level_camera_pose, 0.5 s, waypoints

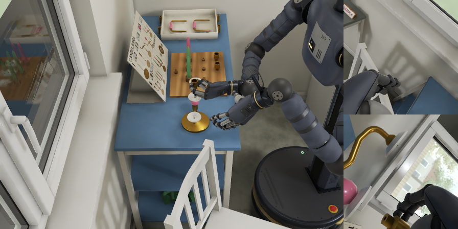R 35 1091 1235, -77 -6 64, -64 -3 -77, 25, tips 14 26 124, 23 66 125, 6 66 125, -10 43 56, -22 42 50. L 122 938 942, -39 55 74, 64 -42 65, 96, tips 15 12 123, 21 -106 124, 4 -106 125, -13 -107 122, -28 -104 102. Base. Camera 1332, -4 72 70, 100 6 0
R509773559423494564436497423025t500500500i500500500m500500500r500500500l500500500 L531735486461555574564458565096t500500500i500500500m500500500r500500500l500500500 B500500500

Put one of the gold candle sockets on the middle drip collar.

R509781559421490560440500420011t500511497i500495499m500495498r500499500l501499501
